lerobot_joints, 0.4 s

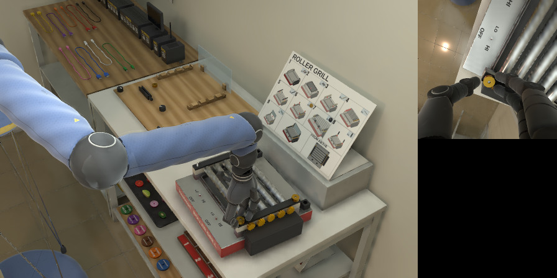R joints 55 86 -69 90 -75 -3 81, 558 -804 1020, 1 0 -100, 98 22 1, 29, tips 0 -26 176, 15 25 178, -15 25 178. Torso joints 919. Base. Camera -150 -1535 2160, 48 61 -63, 78 -62 0
{"j1.pos": 54.6, "j2.pos": 85.9, "j3.pos": -69.0, "j4.pos": 90.1, "j5.pos": -74.9, "j6.pos": -2.6, "j7.pos": 80.9, "grip.pos": 19, "thumb_x.pos": 0.0, "thumb_y.pos": -26.4, "thumb_z.pos": 176.4, "index_x.pos": 15.2, "index_y.pos": 25.0, "index_z.pos": 178.3, "middle_x.pos": -15.2, "middle_y.pos": 24.8, "middle_z.pos": 178.2, "t1.pos": 918.8, "forward.pos": 0.0, "left.pos": 0.0, "turn_left.pos": 0.0}

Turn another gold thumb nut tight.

{"j1.pos": 54.3, "j2.pos": 85.6, "j3.pos": -68.5, "j4.pos": 89.5, "j5.pos": -75.5, "j6.pos": -2.7, "j7.pos": 36.4, "grip.pos": 19, "thumb_x.pos": 0.0, "thumb_y.pos": -26.9, "thumb_z.pos": 176.4, "index_x.pos": 15.2, "index_y.pos": 25.3, "index_z.pos": 177.7, "middle_x.pos": -15.2, "middle_y.pos": 24.5, "middle_z.pos": 177.8, "t1.pos": 918.8, "forward.pos": 0.0, "left.pos": 0.0, "turn_left.pos": 0.0}
